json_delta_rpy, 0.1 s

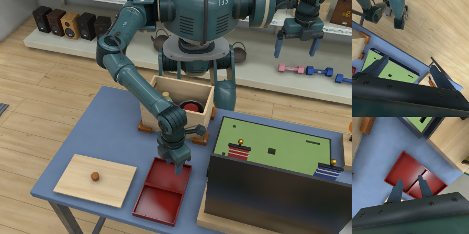R 592 -136 849, 0 0 -100, 86 51 0, 40. L 280 291 1022, 0 0 -100, 0 100 0, 110. Base. Camera 1142 -146 1666, -68 2 -74, 5 100 -2

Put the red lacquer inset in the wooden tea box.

{"right": {"position": {"x": 3.7, "y": -2.9, "z": -1.0}, "rotation": {"roll": 0.1, "pitch": 0.0, "yaw": -4.2}}}
